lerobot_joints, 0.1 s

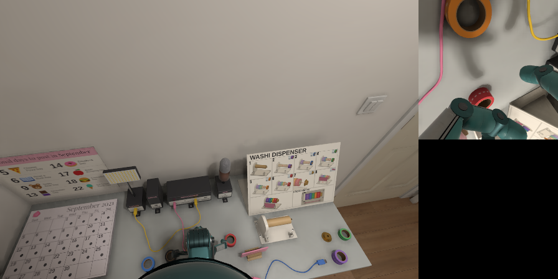R joints 5 -15 109 3 -99 34, 339 -60 65, 43 -34 -83, 66 -51 55, 70, tips 0 30 107, 43 25 152, -43 25 153. Torso joints 818. Base. Camera 109 -15 913, 67 -12 -74, -18 -98 0
{"j1.pos": 4.5, "j2.pos": -15.5, "j3.pos": 109.2, "j4.pos": 3.4, "j5.pos": -99.2, "j6.pos": 34.1, "grip.pos": 47, "thumb_x.pos": 0.0, "thumb_y.pos": 29.6, "thumb_z.pos": 107.2, "index_x.pos": 43.4, "index_y.pos": 25.0, "index_z.pos": 152.2, "middle_x.pos": -43.2, "middle_y.pos": 24.9, "middle_z.pos": 152.6, "t1.pos": 818.4, "forward.pos": 0.0, "left.pos": 0.0, "turn_left.pos": 0.0}

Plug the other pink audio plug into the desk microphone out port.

{"j1.pos": -2.9, "j2.pos": -13.7, "j3.pos": 107.1, "j4.pos": 5.3, "j5.pos": -97.6, "j6.pos": 50.1, "grip.pos": 47, "thumb_x.pos": 0.0, "thumb_y.pos": 29.6, "thumb_z.pos": 106.2, "index_x.pos": 43.2, "index_y.pos": 25.4, "index_z.pos": 152.3, "middle_x.pos": -43.2, "middle_y.pos": 24.8, "middle_z.pos": 152.6, "t1.pos": 818.4, "forward.pos": 0.2, "left.pos": 0.0, "turn_left.pos": 0.0}
